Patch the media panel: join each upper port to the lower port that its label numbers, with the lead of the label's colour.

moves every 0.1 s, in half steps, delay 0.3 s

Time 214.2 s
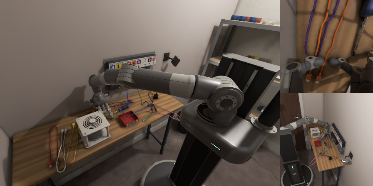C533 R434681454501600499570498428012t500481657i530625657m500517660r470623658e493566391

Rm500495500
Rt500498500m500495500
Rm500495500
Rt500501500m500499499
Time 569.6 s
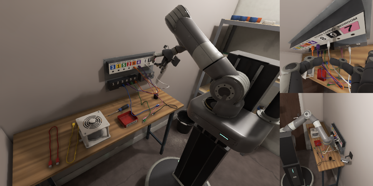C533 R536596521422562511560567544018t500478658i530625657m500519660r470622659e547509436

Re534476500
hold
hold
R510512502494506487500t500502500m500498500r500503497
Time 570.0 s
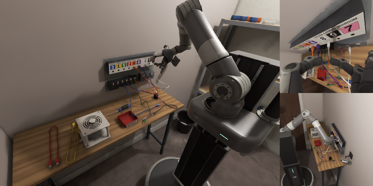C533 R536596521422562511560567544018t500478658i530625657m500519660r470622659e558500436

R523524506487516476500t500503499i500498502m500496499r500502498
R533534510480524467500t500502500i500499500m500498500r500503497
R540544513475530459500t500504498i500498502m500494497r500501499
R545552517474534456500t500500501i500501499m500501501r500505496
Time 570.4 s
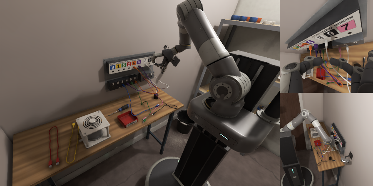C533 R538598521427567512565565539017t500479658i530625657m500519660r470622660e558499435

R549556518474536454500i500504496
R555562518479538454500t500499501i500503497r500504496
R561570520483540453500r500501499
R568578523487538455500i500504497
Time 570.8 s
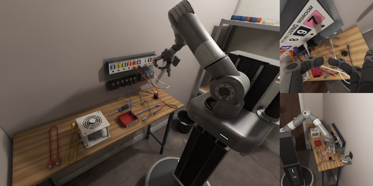C533 R548608524453587511588546510011t500481657i530622659m500515659r470623659e549504433

R572586524489534460500
R555592525494524470500i500502498
R536594524499516480500
R510592519500510489500
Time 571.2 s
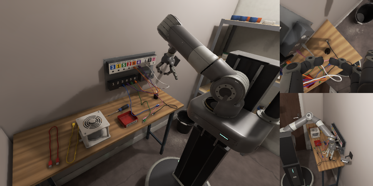C533 R562625529487599507597514479014t500480658i530623658m500517660r470625657e539519436

R490590516
R479586511
R477582504
R477576494
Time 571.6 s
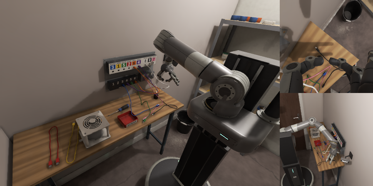C533 R568645533500600505595501468014t500480658i530625657m500517660r470625657e537536443

R477570483
R478558479
R482546479
R490524488
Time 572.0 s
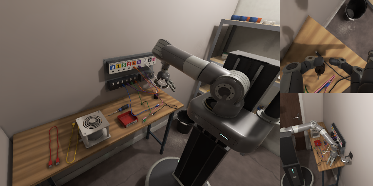C533 R564663533501600505595501468014t500480658i530625657m500517660r470625657e536548446

hold
hold
hold
hold
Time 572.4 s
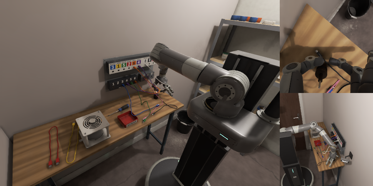C533 R560671530501600506595501468014t500480658i530624657m500517660r470625657e534553444

R492514486
R483530477
R481536476
R487534484
R495532492
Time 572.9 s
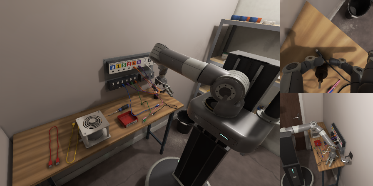C533 R559673528500600506595501468014t500480658i530624657m500517660r470625657e533554444

R498526495
R499514497
hold
hold
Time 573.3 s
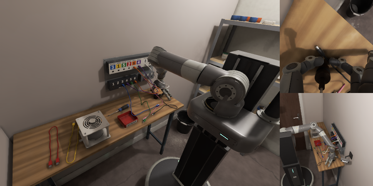C533 R557681525501600506595501468014t500480658i530624657m500517660r470625657e531558442

Rt500505500m500496500
hold
hold
Rt500504501m500496501
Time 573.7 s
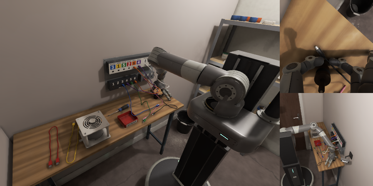C533 R557681525501600506595501468014t500480658i530624657m500517659r470625657e531559442

Rm500496501
Rt500498500
Rm500495500
Rm500495500
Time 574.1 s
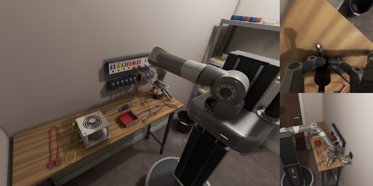C533 R557681525501600506595501468005t500485658i530624657m500513660r470625657e531559442

R498504499m500495500
Rm500495500
Rm500495500
Rm500495500
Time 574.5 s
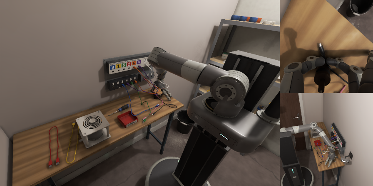C533 R557681525501600506595501468003t500483658i530624657m500509660r470625657e531559442

Rm500498500
Rt500507497i500498502m500490494r500497502
Rt500515492i500493506m500479485r500494505
Rt500521487m500471476r500493506
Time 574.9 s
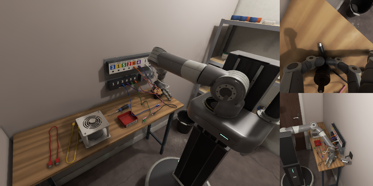C533 R557681525501600506595501468001t500482658i530624657m500507660r470625657e531559442

Rt500520488i500492506m500472477r500493506
Ri500492506r500492506
Ri500492506m500471477r500492506
Ri500492506r500492506
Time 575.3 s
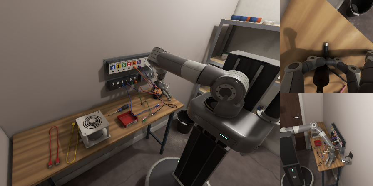C533 R557681525501600505595501468000t500486657i530620661m500505659r470623658e531559442

Rt500520487i500492506m500469476r500492506
R499498504501498503500
R504484512497496503500t500520486i500492505r500492506
R514470520493494502500t500521486i500492505m500469475r500492506
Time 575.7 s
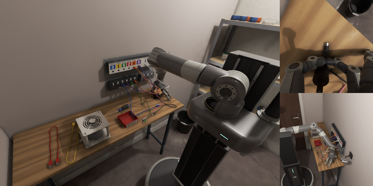C533 R557681525502600505595500468000t500486658i530616664m500505660r470620661e530559442

R528464523491494501500i500492505r500492505
R540468519494498500500i500492505r500492505
R554478516498504499500i500492505r500492505
R566490512499508502500r500492505
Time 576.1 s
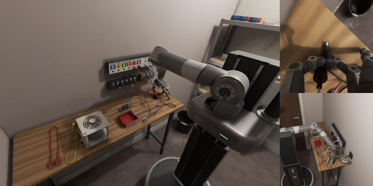C533 R559677528502600502596498472000t500486658i530608670m500505660r470612667e533558444

R572494512499510502500i500497501m500468474r500492504
R571498509500510500500i500499500r500492504
R567502503500508500500r500494503e525510518
R566506499500508500500t500521485i500497501r500496502e525512518
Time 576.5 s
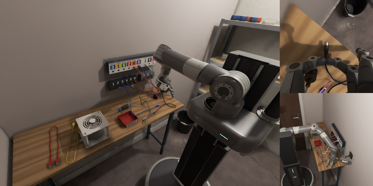C533 R572673531502600499595498468000t500486658i530599675m500505660r470602673e540556449

R567508497501508498500
R563510496501508498500i500497501
R558516494500506500500i500498501
R547520494500504500500
